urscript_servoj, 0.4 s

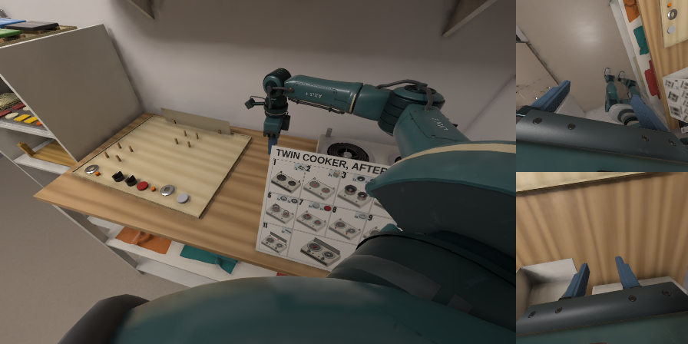R joints 75 59 -79 81 -97 87 -20, 508 -388 143, 0 1 -100, 67 -74 -1, 48. L joints -4 133 35 104 139 -101 34, 328 295 493, 0 0 -100, 0 -100 0, 110. Torso joints 494. Base. Head -34 46. Camera 96 -46 564, 58 -39 -72, -56 -83 0
servoj([1.3156, 1.0237, -1.3815, 1.4182, -1.6890, 1.5180, -0.3488]) # right
rq_move(144) # right
servoj([-0.0652, 2.3169, 0.6139, 1.8082, 2.4336, -1.7710, 0.5994]) # left
rq_move(0) # left
set_torso([0.494])
set_base([0.000, 0.000, 0.0000])
set_head([-0.5989, 0.7968])

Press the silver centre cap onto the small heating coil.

servoj([1.3376, 0.7918, -1.3868, 1.3585, -1.7283, 1.5479, -0.1999]) # right
set_base([0.000, 0.000, 0.0001])
